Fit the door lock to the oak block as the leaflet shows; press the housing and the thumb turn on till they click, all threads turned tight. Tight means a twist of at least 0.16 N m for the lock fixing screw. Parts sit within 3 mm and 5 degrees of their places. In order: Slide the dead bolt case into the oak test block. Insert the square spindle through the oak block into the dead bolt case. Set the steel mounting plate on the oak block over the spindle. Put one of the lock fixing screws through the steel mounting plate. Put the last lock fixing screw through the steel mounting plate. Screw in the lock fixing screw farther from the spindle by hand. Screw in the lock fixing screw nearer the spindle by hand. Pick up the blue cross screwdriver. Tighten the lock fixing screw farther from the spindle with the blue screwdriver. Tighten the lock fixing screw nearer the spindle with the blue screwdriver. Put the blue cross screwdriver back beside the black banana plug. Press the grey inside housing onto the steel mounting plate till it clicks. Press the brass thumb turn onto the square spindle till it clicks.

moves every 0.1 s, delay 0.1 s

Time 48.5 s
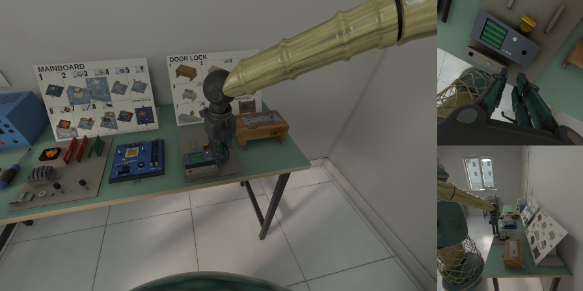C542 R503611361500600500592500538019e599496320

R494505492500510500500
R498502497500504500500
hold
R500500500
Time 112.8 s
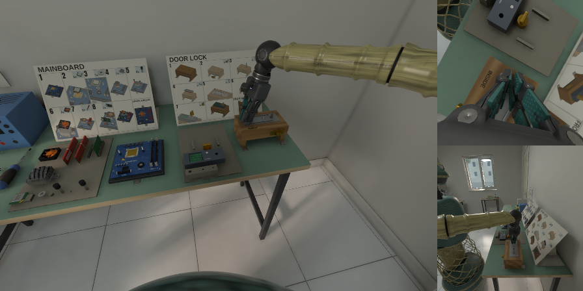C542 R531606410475597491467500594007e626535328

R498500506499548500500
R499500506499548500500
R501500506500547500500
R502500505500547500500
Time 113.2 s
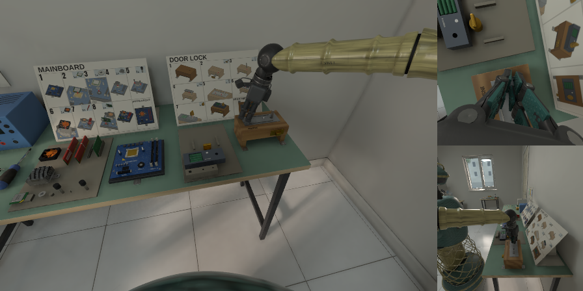C542 R531606413476597510537500593007e626524323

R503500504500547500500
R503500503499547500500
R504501503499547500500
R505501501499548499500e459463496
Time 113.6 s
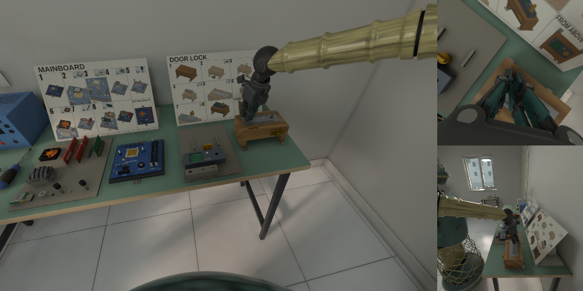C542 R532606415487596523588500548007e617509320

R505501499499549499500e454464496
R505501498499550499500
R505501497499552499500
R505501495500555499500
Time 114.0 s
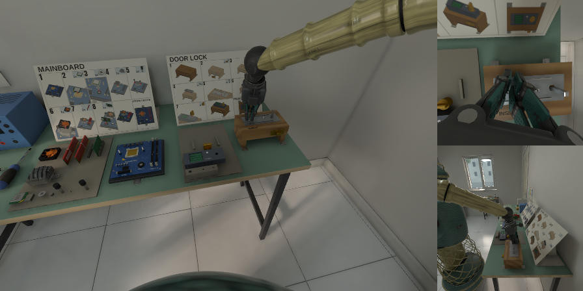C542 R535606415505597525598501478007e600495318

R504501494500557499500
R503500493500559499500e450488503
R502500492499559499500e453493504
R500500492499559499500
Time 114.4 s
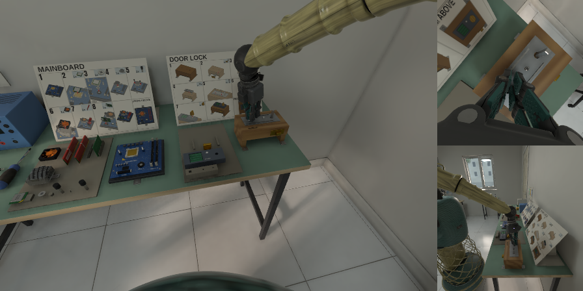C542 R538606413522597513550501413008e580488319

R499500492500559499500
R498500493501557499500
R498500495500538499500
hold
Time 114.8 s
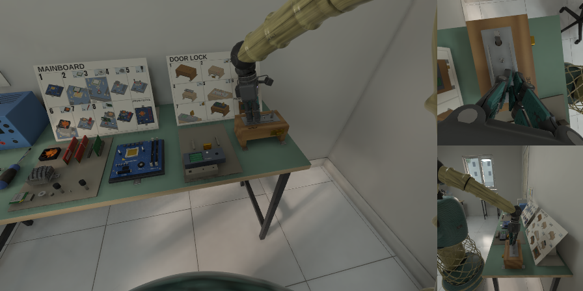C542 R538605410524597492466500406007e566487321

hold
hold
R500500500500500499510
R500500500500500500508
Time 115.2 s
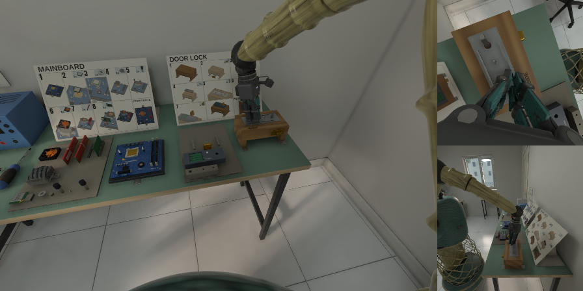C542 R537605409523597489455500411007e564488321

hold
hold
hold
hold
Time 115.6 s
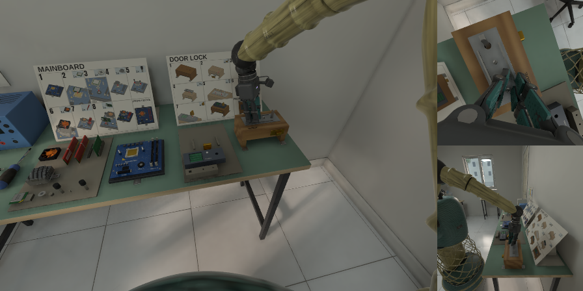C542 R537605409523597489455500411015e564488321

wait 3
R500498500
R500494500500497500500
R500489500500492500500
R501484500500482500500
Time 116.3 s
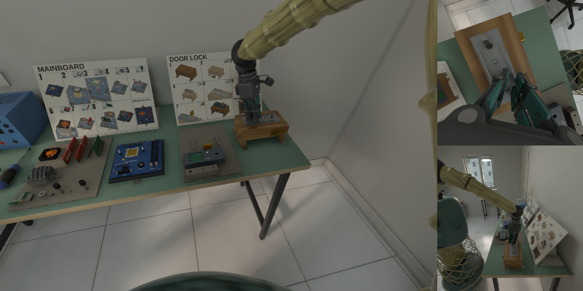C542 R538604409523597489458500409015e565487321

R502480500500471500500
R503480500500460500500
R503482501500453500500
R503484501500449500500e534492486
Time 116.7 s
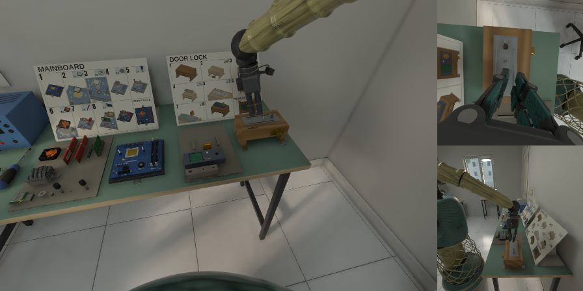C542 R538596410526597501505500400015e571483316

R503486501500448500500
R503488501500448501500
R504490501500448501500
R505492501500449501500
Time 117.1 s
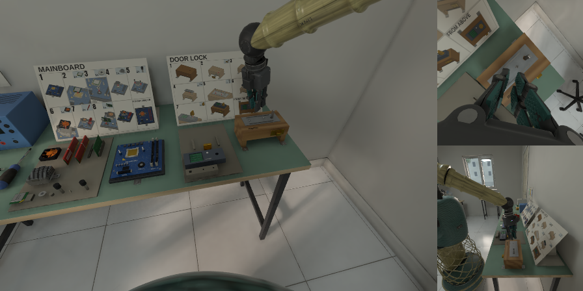C542 R540590410518597519573500432015e588482311

R504493501500449501500
R504494501500449501500
R504496501500451501500e548530498
R504497501500452501500
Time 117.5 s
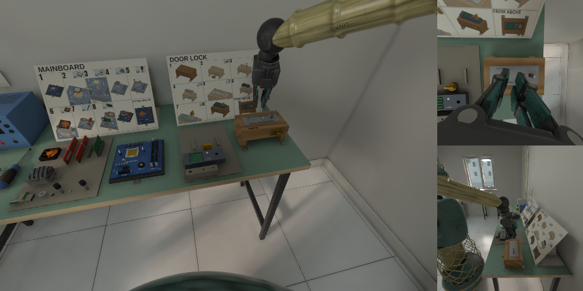C542 R542587411500597526600500501015e612491309

R503497500500454500500
R504499500500454500500
R504500500500455501500
R504501500500455501500
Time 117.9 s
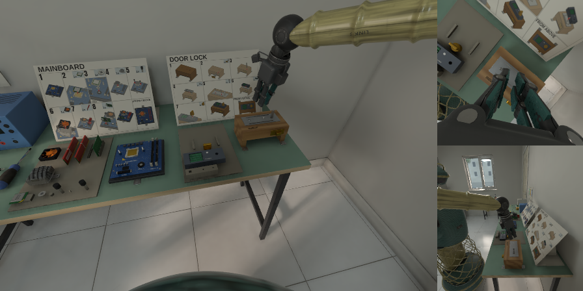C542 R543586411484597520577500564015e628505310

R504501500500454501500
R503502500500452500500
R504503500500452500500
R504504500500451500500
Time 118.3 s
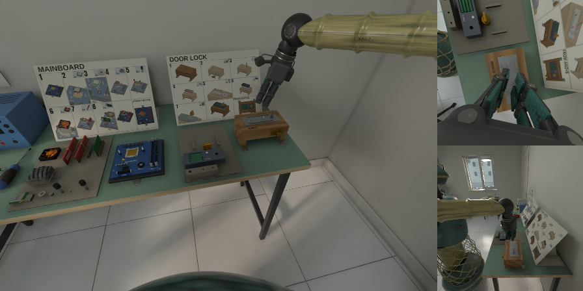C542 R545587411475597505518500598015e635520314

R504505499500450500500
R504507499500450500500
R504508500500449500500
R504509500500448500500
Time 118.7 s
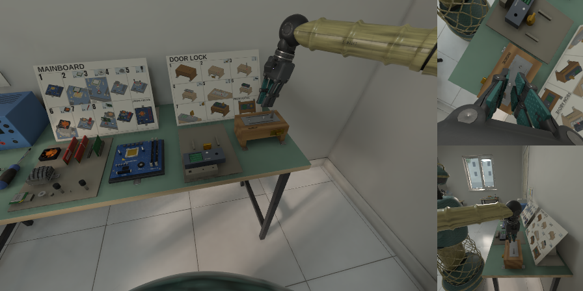C542 R548590410478597486447500585015e633531321

R504511500500448500500
R504513500500448499500
R504515500500449499500
R503517500500450499500
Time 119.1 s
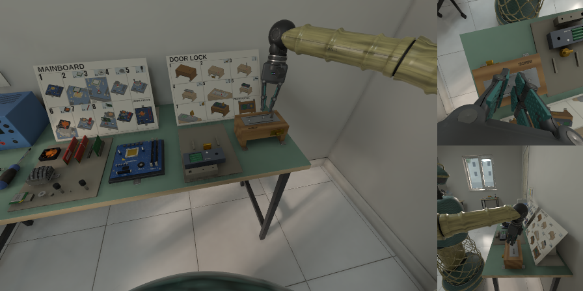C542 R550595410493597475403500524015e627538329

R502517500500457500500
R501514500500467500500
R501509500501478499500
R500505500501489499500
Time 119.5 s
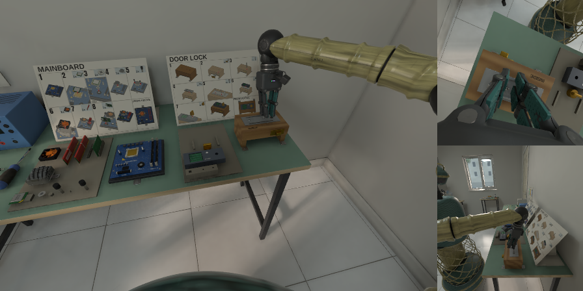C542 R551601410508596475406499467015e623542332

R499501500500496500500
hold
R500500500
hold
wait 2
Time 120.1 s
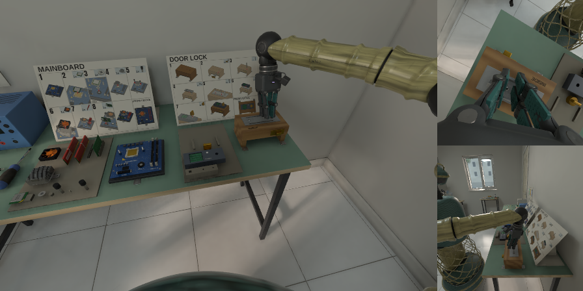C542 R551602410510597476408500461015e623542333

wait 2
R500502500
R500505500
R500507500
R500507500
R500506500
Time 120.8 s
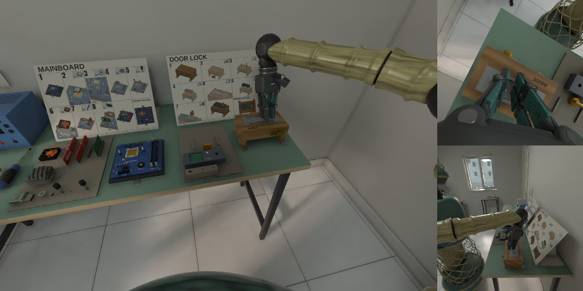C542 R551604411510597476408500461015e623543333

R500504500
R500502500
R500501500
R500500500501499500485
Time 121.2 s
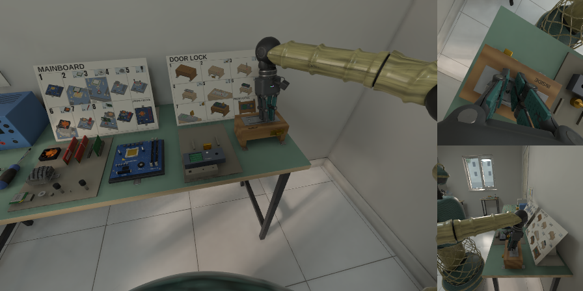C542 R551606411510597476408500461015e623544333

hold
R499500500500500500500
hold
hold
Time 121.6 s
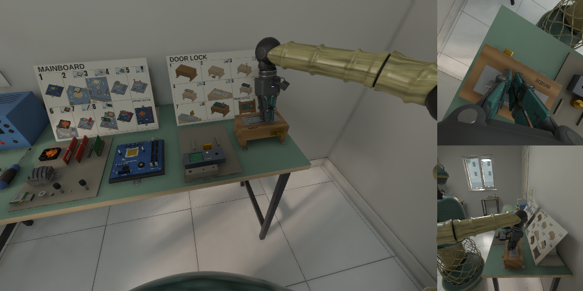C542 R551606411510597476408500460008e623544333

hold
R497500499500523500500
R494500499500546499500
R493499500500555499500
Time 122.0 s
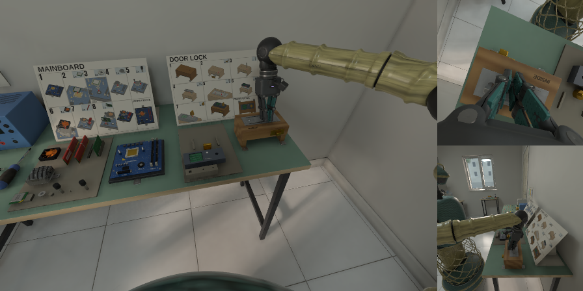C542 R550606410505597475402500482008e624544333

R493499501500557500500
R494499503500556500500
R494499504500555500500
R495499505500554499500e513485486
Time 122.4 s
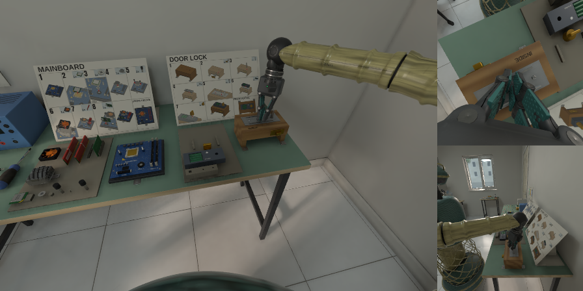C542 R547606411485597479420500559008e628543329

R497499506500552499500
R498499506500551500500
R499499506500551500500
R500500506499548499500
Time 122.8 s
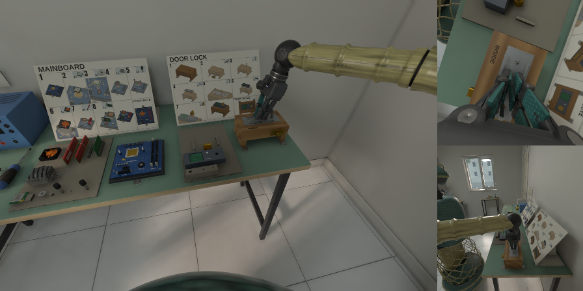C542 R546606414474597496483500599008e634537323

R501500504499531499500
R501499501499512500500
hold
hold
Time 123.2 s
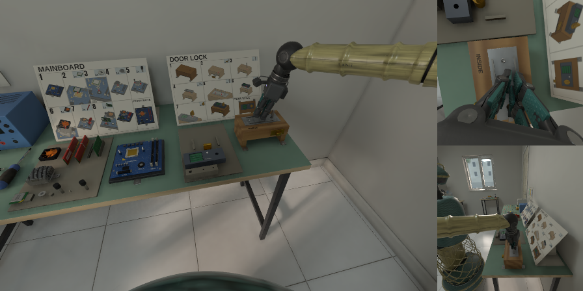C542 R546606415474596505520500598008e635532320

hold
R501499502500519499500
R502500504500539499500
R503500504500546499500
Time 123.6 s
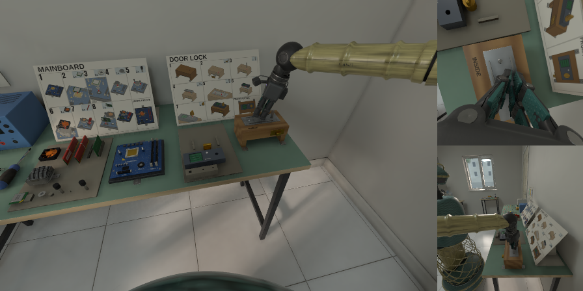C542 R546606416476596510538500593008e635530319

R504500503499546499500
R505500503499546499500
R505500502499546499500
R505500501499546499500
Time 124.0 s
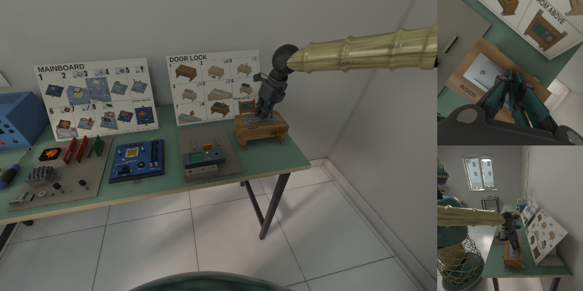C542 R548606418487596523587500548008e630517317

R506500500499546500500
R506500498499548500500
R506500497499547499500
R503500497499531499500
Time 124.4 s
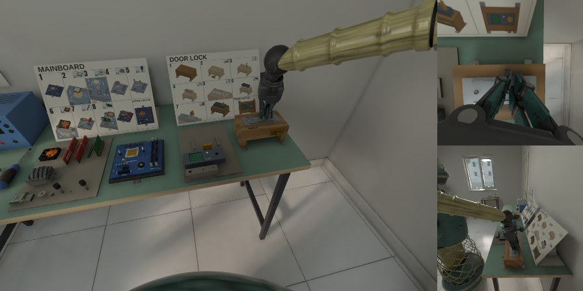C542 R550606418504596526598501482008e618504316

R501500498499512499500
hold
hold
hold
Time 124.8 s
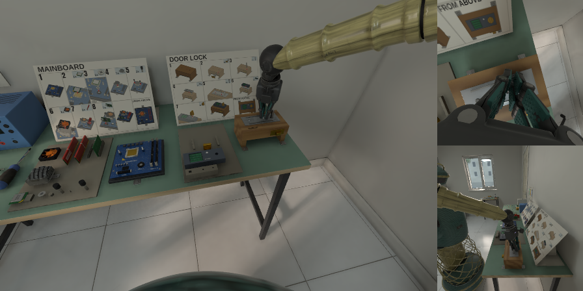C542 R551606418509597524593500463008e612500317

R499500499500500500510
R499499499500497500506
R496498500499479500500
R494498501499461500500
R495498500500454500500
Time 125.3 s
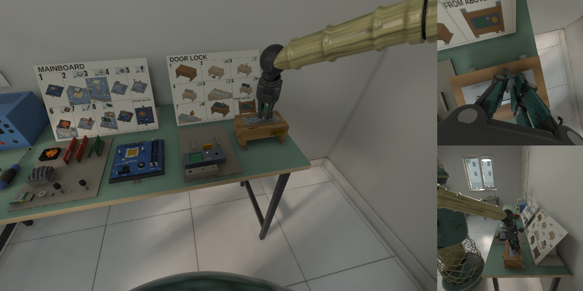C542 R550605418506597525597500475014e614502317

R495498499500454501500
R494498498500455501500
R495500498500455501500
R496500496500455501500
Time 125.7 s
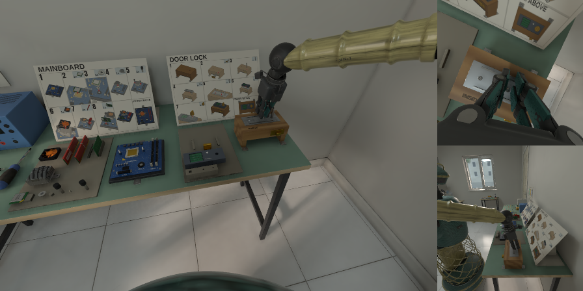C542 R548605418489597523591500541014e628514316

R495500496500455501500
R496500495500454501500
R497501494500453500500
R499500494501452500500
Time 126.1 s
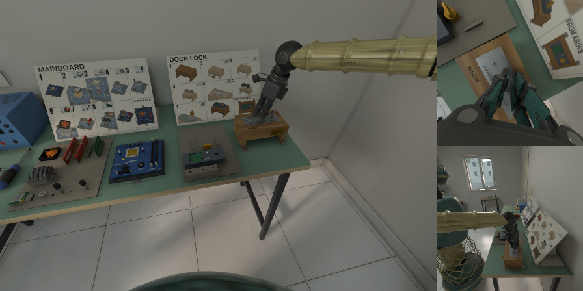C542 R546605416477597511545501589014e635527318

R499500494500452501500
R500500494500451500500
R501501495500450500500
R502500495500449500500
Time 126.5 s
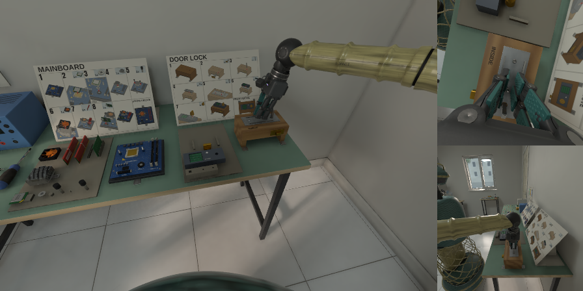C542 R546605413475597494475500597014e634537323

R503500495500448500500
R504500495500446500500
R506501497500446499500
R506501498500445499500
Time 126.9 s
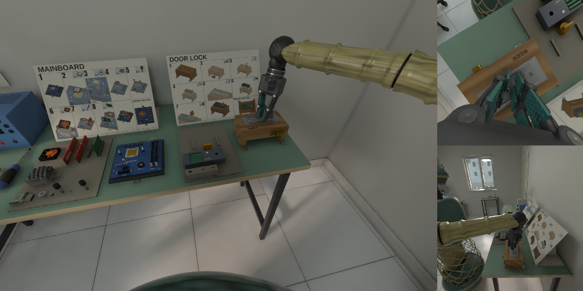C542 R548605411486597478414499551014e629543329

R506502499500444499500
R506503500500446499486
R504502501500463499500
R501501501500484500500
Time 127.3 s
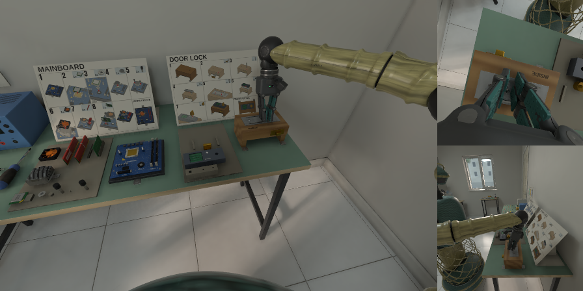C542 R551606410507597475404500473014e624544333

R500500500
R500500500
hold
hold
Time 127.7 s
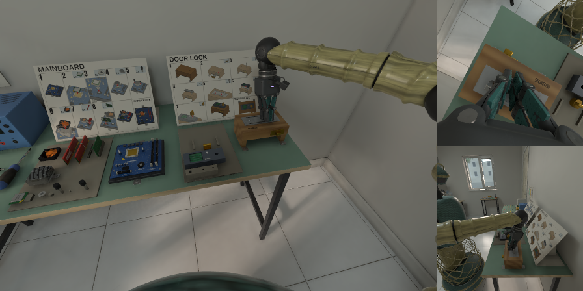C542 R551606411510597476408500460008e623544333

R497500499500523499500e497480496
R494500499500547499500
R492500500500556499500
R493500501500556500500
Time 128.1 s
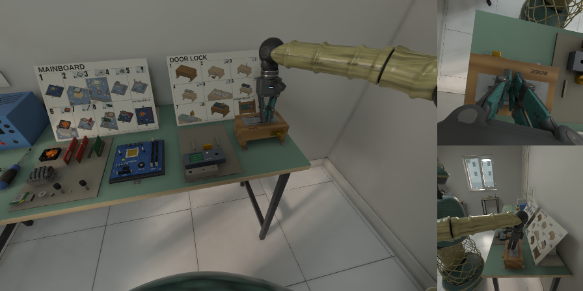C542 R550606410500597474400500502008e623540332

R493500503500556500500
R494500504500555499500e513487486
R495500505500554499500
R496500505500552500500
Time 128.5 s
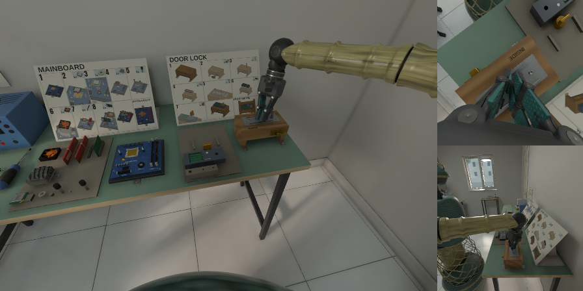C542 R547606412481597483433500574008e628537327

R497500506500551500500
R498500506499550499500
R499500506499550499500
R501500506500549500500
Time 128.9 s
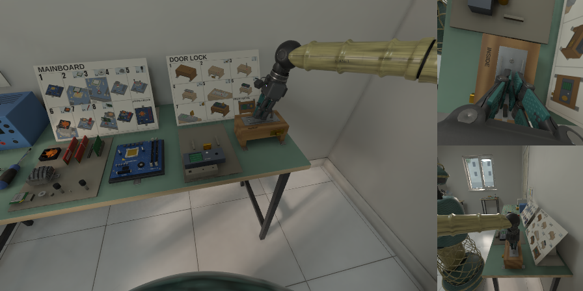C542 R546606414474597500501500600008e632529321

R502500505500547500500
R503500505499547500500e485465491
R504500504499548499500e478461492
R504500503499548499500e472461494
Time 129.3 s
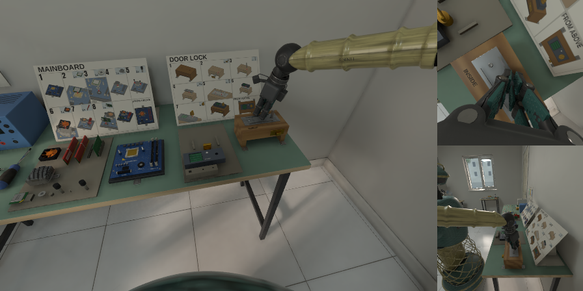C542 R547606417480596517566501575008e630517317

R505500502499547499500e467461496
R505500501499547499500e462462497
R505500500499548499500e456463498
R506500499499549499500e450466499
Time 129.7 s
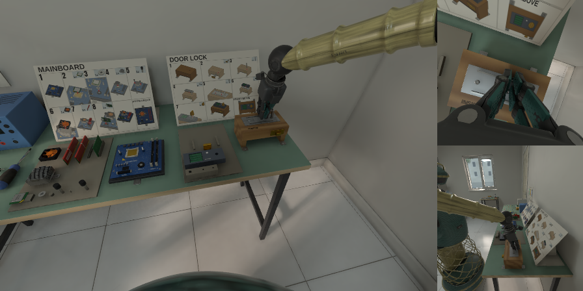C542 R549606418495596526599501515008e617501315

R505500499499546499500
R503499499500529499500
R501499499500510499510
R500499499500501500506
